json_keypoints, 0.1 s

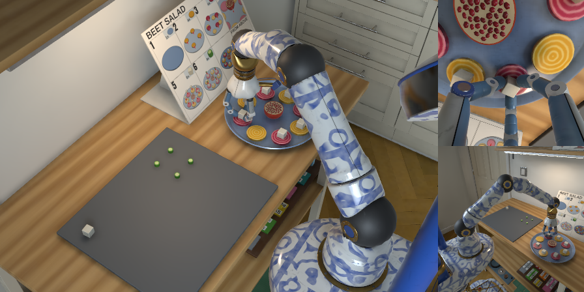R 534 -274 34, 0 0 -100, 0 100 0, 21, tips 0 -18 145, 17 9 146, -16 9 146. Base. Camera -30 672 1127, 38 -55 -75, -82 -57 0
{"arm": {"points": [534.9, -273.6, 154.4, 534.5, -293.9, 34.3, 534.4, -253.2, 34.4], "thumb": [0.0, -17.8, 145.1], "index": [16.7, 8.5, 146.0], "middle": [-16.2, 9.0, 146.3]}, "base": [0.0, 0.0, 0.000]}

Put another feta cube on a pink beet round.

{"arm": {"points": [535.1, -273.2, 153.5, 534.7, -286.0, 33.5, 534.6, -260.3, 33.5], "thumb": [0.0, -16.2, 144.5], "index": [12.1, 7.3, 144.6], "middle": [-10.6, 8.1, 144.4]}, "base": [0.1, -0.1, 0.000]}
